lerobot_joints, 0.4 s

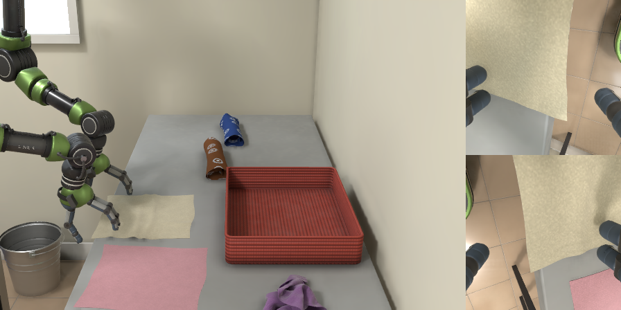R joints -28 -18 89 8 -86 27, 313 -111 811, 40 -1 -92, 92 -1 40, 96, tips 0 -58 146, 12 56 147, -12 55 147. L joints -29 -17 89 7 -86 27, 315 106 811, 40 0 -92, -92 1 -40, 93, tips 0 55 145, 12 -56 147, -12 -55 147. Torso joints 815. Base. Camera 677 -1503 1587, 0 93 -37, 100 0 0
{"right_j1.pos": -28.0, "right_j2.pos": -17.5, "right_j3.pos": 89.0, "right_j4.pos": 7.8, "right_j5.pos": -85.9, "right_j6.pos": 27.2, "right_grip.pos": 76, "right_thumb_x.pos": 0.0, "right_thumb_y.pos": -57.5, "right_thumb_z.pos": 145.7, "right_index_x.pos": 11.5, "right_index_y.pos": 55.8, "right_index_z.pos": 146.7, "right_middle_x.pos": -11.5, "right_middle_y.pos": 55.3, "right_middle_z.pos": 146.8, "left_j1.pos": -29.1, "left_j2.pos": -17.0, "left_j3.pos": 88.7, "left_j4.pos": 7.4, "left_j5.pos": -86.2, "left_j6.pos": 27.1, "left_grip.pos": 74, "left_thumb_x.pos": 0.0, "left_thumb_y.pos": 54.8, "left_thumb_z.pos": 145.5, "left_index_x.pos": 11.5, "left_index_y.pos": -56.4, "left_index_z.pos": 146.8, "left_middle_x.pos": -11.5, "left_middle_y.pos": -54.6, "left_middle_z.pos": 146.6, "t1.pos": 815.3, "forward.pos": 0.0, "left.pos": 0.0, "turn_left.pos": 0.0}

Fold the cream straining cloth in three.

{"right_j1.pos": -35.2, "right_j2.pos": -22.3, "right_j3.pos": 89.1, "right_j4.pos": 5.2, "right_j5.pos": -73.7, "right_j6.pos": 34.3, "right_grip.pos": 66, "right_thumb_x.pos": 0.0, "right_thumb_y.pos": -51.1, "right_thumb_z.pos": 145.6, "right_index_x.pos": 11.5, "right_index_y.pos": 49.5, "right_index_z.pos": 146.6, "right_middle_x.pos": -11.5, "right_middle_y.pos": 50.5, "right_middle_z.pos": 146.7, "left_j1.pos": -35.8, "left_j2.pos": -22.0, "left_j3.pos": 89.0, "left_j4.pos": 5.2, "left_j5.pos": -73.9, "left_j6.pos": 33.6, "left_grip.pos": 65, "left_thumb_x.pos": 0.0, "left_thumb_y.pos": 50.1, "left_thumb_z.pos": 145.5, "left_index_x.pos": 11.5, "left_index_y.pos": -50.3, "left_index_z.pos": 146.7, "left_middle_x.pos": -11.5, "left_middle_y.pos": -49.5, "left_middle_z.pos": 146.6, "t1.pos": 815.4, "forward.pos": -0.1, "left.pos": -0.1, "turn_left.pos": 0.0}
